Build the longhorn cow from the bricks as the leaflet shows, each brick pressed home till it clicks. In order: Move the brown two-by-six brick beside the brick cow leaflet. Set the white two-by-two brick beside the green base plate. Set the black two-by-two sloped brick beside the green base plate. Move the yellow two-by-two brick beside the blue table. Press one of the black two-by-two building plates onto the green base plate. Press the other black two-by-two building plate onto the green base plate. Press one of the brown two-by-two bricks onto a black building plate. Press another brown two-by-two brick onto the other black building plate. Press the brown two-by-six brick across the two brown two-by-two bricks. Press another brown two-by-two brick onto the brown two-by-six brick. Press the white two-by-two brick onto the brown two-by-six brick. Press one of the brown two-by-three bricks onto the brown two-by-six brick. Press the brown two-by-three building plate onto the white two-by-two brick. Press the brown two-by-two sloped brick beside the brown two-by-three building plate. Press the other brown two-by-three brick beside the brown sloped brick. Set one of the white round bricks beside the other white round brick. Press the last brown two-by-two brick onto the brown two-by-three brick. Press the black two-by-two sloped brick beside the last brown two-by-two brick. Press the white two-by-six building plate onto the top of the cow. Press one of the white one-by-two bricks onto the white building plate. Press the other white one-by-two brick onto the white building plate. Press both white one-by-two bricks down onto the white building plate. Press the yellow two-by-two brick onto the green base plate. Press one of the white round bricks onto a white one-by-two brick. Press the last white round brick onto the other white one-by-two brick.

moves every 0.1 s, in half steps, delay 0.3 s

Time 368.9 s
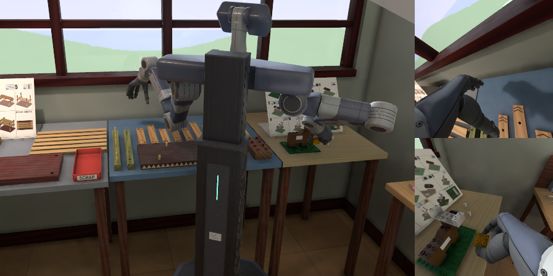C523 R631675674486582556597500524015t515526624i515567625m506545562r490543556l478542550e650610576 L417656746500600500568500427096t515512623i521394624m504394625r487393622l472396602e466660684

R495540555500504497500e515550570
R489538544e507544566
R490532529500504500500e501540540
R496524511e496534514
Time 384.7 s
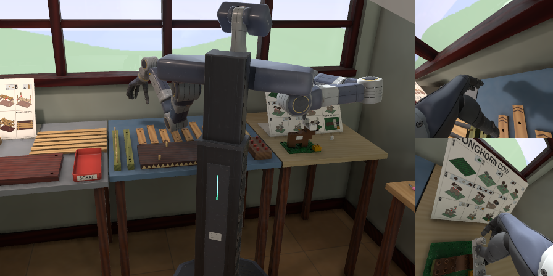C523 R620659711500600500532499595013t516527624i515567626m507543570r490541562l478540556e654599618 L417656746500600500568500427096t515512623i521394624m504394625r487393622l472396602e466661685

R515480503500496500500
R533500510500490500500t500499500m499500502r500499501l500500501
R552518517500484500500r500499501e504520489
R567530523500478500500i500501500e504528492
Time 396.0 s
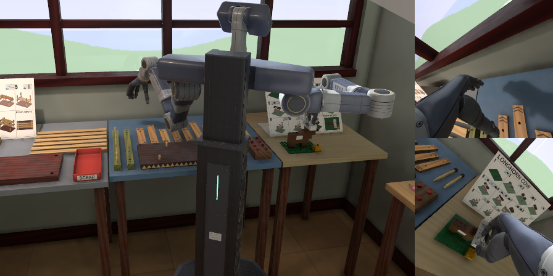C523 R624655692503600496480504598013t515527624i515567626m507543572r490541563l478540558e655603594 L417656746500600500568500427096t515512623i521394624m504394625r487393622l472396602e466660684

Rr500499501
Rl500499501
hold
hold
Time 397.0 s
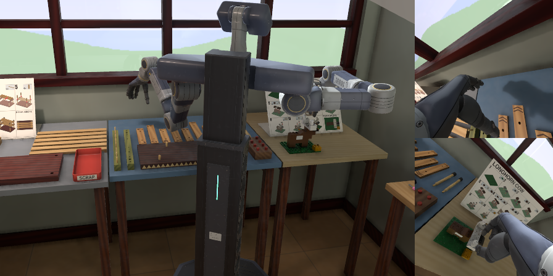C523 R624649692503600496480504598013t524530624i515574626m506543578r490540567l479539560e654600595 L417656745500600500568500427096t515512623i521394624m504394625r487393622l472396602e466660684

Rt495546463i509527480m501575485r494588499l481577512
Ri507511490m503530482r499548482l487555489
Rt492508495i502500500m502506495r501513490l497520488
Rt498493506i495478518m500480512r501494504l499503497
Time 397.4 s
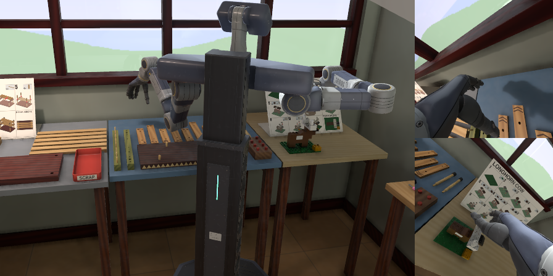C523 R624649692503600496480504598032t567593582i523638603m502641613r482626614l462596603e654600595 L417656746500600500568500427096t515512623i521394624m504394625r487393622l472396602e466660684

Rt494479513i491445529m499433515r502457516l502484509
Rt483465511i492426522m501404483r505415497l511442508
Rt471457501i498432507m502424456r506417460l517426479
Rt473464494i501460497m503465457r505451451l514445462
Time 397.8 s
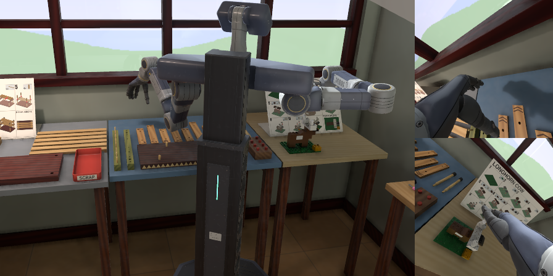C523 R624649692503600496480504598010t556594583i520618618m504620623r483623614l460612594e654600595 L417656745500600500568500427096t515512623i521394624m504394625r487393622l472396602e466660684

Rt482477493i501482496m501493480r502487469l508482465
Rt491490497i500494498m500498493l503498486
Rt496498497m500500495r500500494l501500494
R501508504506500501500t499500498r500500495l501500496
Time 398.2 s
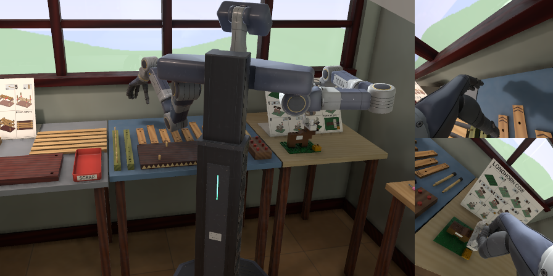C523 R624649692503600496480504598000t528547585i517551625m506543579r490540573l477539567e654600594 L417656745500600500568500427096t515512623i521394624m504394625r487393622l472396602e466660684

R504522518514500504500t499500498
R505538529521500507500
R506550533522500505500
R504550525518500504500t499501498e496556495
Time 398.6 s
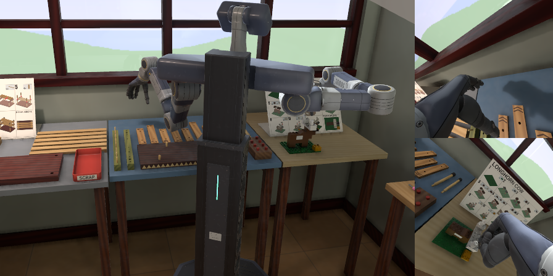C523 R624651694501600501480499598000t523543583i517547624m506543574r490540567l478539560e655604594 L417656745500600500568500427096t515512623i521394624m504394625r487393622l472396602e466660684

R501540512510500503500i500502501e498532494
R500528503504500502500t499501499
R499518498
R500514497t499500500
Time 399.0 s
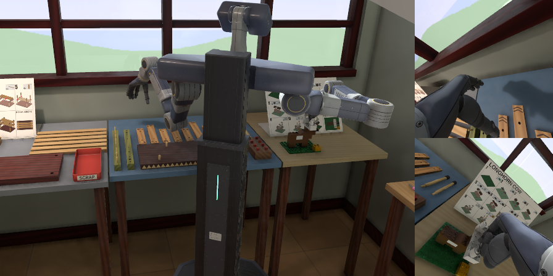C523 R625662700498599513480487597000t522544581i517546624m506543574r490540566l478539560e654615593 L417656746500600500568500427096t515512623i521394624m504394625r487393622l472396602e466660684

R500510497
R499510498
R499510498
R499512498
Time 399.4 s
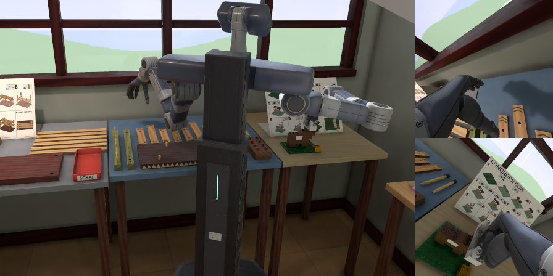C523 R625665700497599514480486597000t521544580i518547624m506543574r490540566l478539560e654617593 L417656745500600500568500427096t515512623i521394624m504394625r487393622l472396602e466660684

Ri499502501
hold
Ri499503501
hold
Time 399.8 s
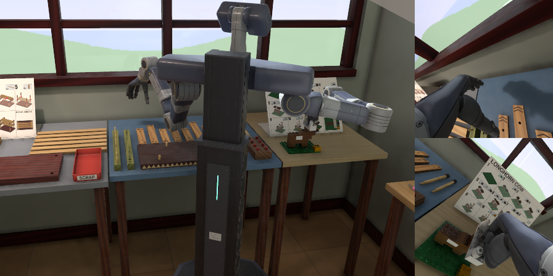C523 R625665700497599515480485597000t521544580i518546624m506543574r490540566l478539560e654618593 L417656745500600500568500427096t515512623i521394624m504394625r487393622l472396602e466660684

hold
R499504496i499504501
R499496496t501500500i499505502
R500480497
R502466496i499504501
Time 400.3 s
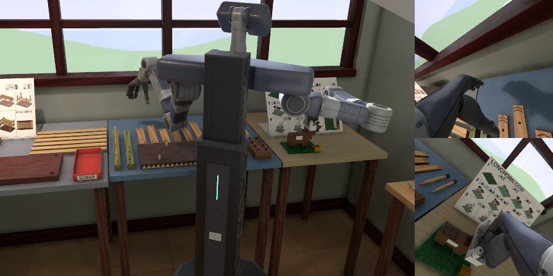C523 R625665700497599514480486597000t521544580i517547624m506543574r490540566l478539560e654618593 L417656745500600500568500427096t515512623i521394624m504394625r487393622l472396602e466660684

R513470490i500501500
R525478483i500498500e498492481
R546486474i500497499e495494468
R562488466i500498499
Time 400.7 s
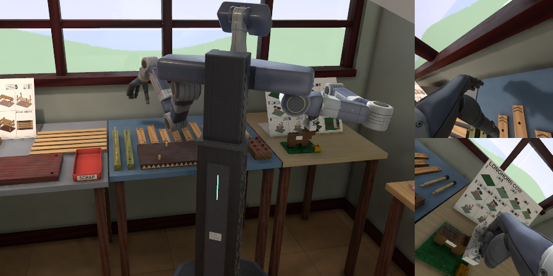C523 R626660699497599514480486597000t521544580i517550625m506543574r490540566l478539560e654616592 L417656746500600500568500427096t515512623i521394624m504394625r487393622l472396602e466660684

R572486459
R576486455
R569488458i500502501e488508466
R555490467e493500478
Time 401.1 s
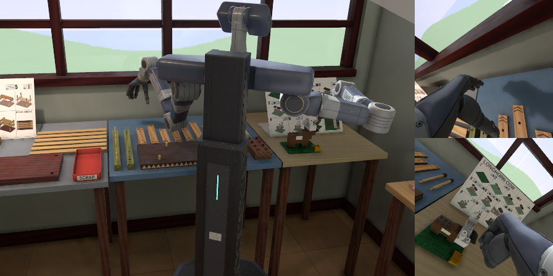C523 R639657692497599514480486597000t521544580i518546624m506543574r490540566l478539560e652616583 L417656745500600500568500427096t515512623i521394624m504394625r487393622l472396602e466660685

R538492477e496502488
R524494486e498502494
R511498491e499502498
hold
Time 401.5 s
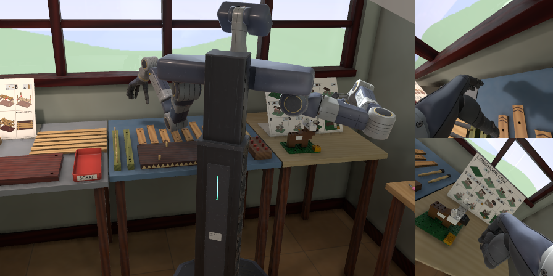C523 R652655685497599514480486597000t522544580i518547624m506543574r490540566l478539560e650618577 L417656745500600500568500427096t515512623i521394624m504394625r487393622l472396602e466661685

R499498498
hold
R496498498
R478496502
R455492505e502490499
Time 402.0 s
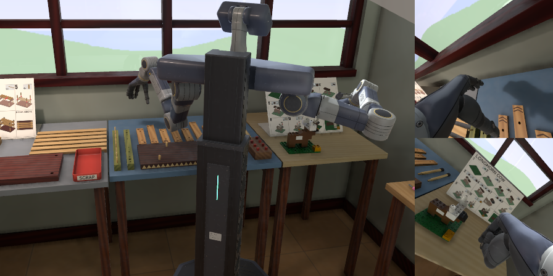C523 R653655684497599514480486597000t522544580i518548625m506543574r490540566l478539560e649618577 L417656745500600500568500427096t515512623i521394624m504394625r487393622l472396602e466660684

R429486507e504478502
R412484508e506472508
R409490508e507474512
R417496507e508478517
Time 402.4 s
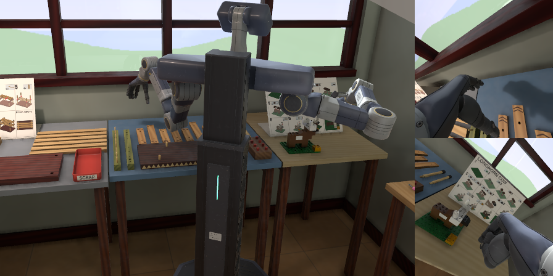C523 R644653685497599514480486597000t522544580i518548625m506543574r490540566l478539560e650616577 L417656745500600500568500427096t515512623i521394624m504394625r487393622l472396602e466660684

R435500505e507488515
R457502504e506492513
R478502502
hold
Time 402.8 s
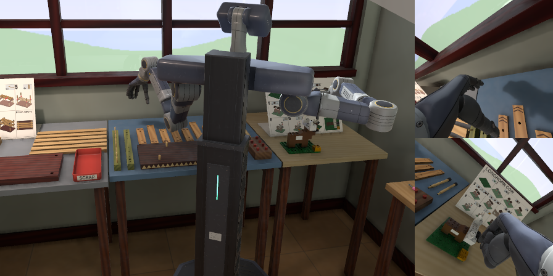C523 R627652687498599514480486597000t522544580i518548625m506543574r490540566l478539560e651611579 L417656745500600500568500427096t515512623i521394624m504394625r487393622l472396602e466661685

hold
hold
hold
hold
